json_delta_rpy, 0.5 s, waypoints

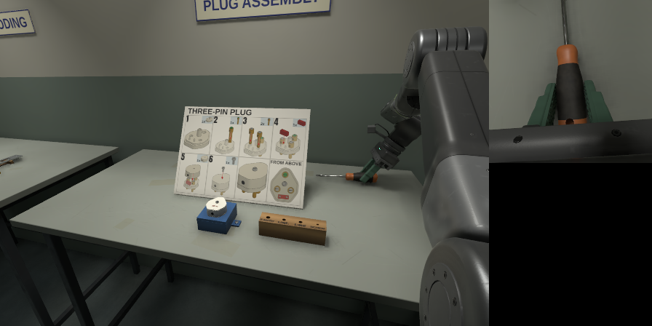R 766 -39 23, 2 51 -86, 100 -4 -1, 33. Base. Camera -97 169 417, 89 23 -39, 24 -97 -3

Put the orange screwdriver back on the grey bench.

{"arm": {"position": {"x": -0.7, "y": 1.9, "z": -3.1}, "rotation": {"roll": 0.1, "pitch": -0.1, "yaw": 0.0}, "grip": 0.49}, "base": {"forward": -0.1, "left": 0.2, "turn_left": 0.0}}
